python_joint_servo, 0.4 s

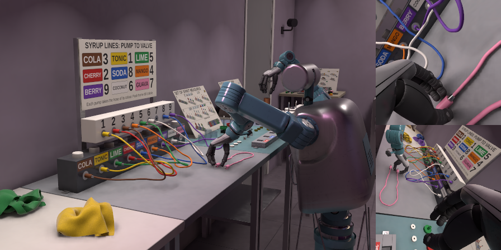R joints 138 80 -72 94 128 -96 -20, 426 -372 288, 8 17 -98, 58 79 19, 25, tips 15 27 124, 24 67 126, 7 67 125. L joints 142 34 -125 135 63 -73 100, 485 158 18, 2 17 -99, -100 3 -2, 24, tips 15 -27 124, 23 -66 125, 6 -67 125. Torso joints 152. Base. Camera -217 1855 520, 44 -88 -18, -89 -45 0
right.servo_j([2.412, 1.395, -1.256, 1.634, 2.238, -1.677, -0.354])
right.gripper.move(0.025)
right.move_thumb(0.015, 0.027, 0.124)
right.move_index(0.024, 0.067, 0.126)
right.move_middle(0.007, 0.067, 0.125)
left.servo_j([2.484, 0.597, -2.175, 2.363, 1.105, -1.282, 1.743])
left.gripper.move(0.024)
left.move_thumb(0.015, -0.027, 0.124)
left.move_index(0.023, -0.066, 0.125)
left.move_middle(0.006, -0.067, 0.125)
torso.move(0.152)
base.move(0.000, 0.000, 0.000)

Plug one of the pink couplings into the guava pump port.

left.servo_j([2.474, 0.595, -2.179, 2.362, 1.093, -1.283, 1.750])
left.gripper.move(0.019)
left.move_thumb(0.015, -0.031, 0.124)
left.move_index(0.024, -0.063, 0.126)
left.move_middle(0.006, -0.062, 0.125)
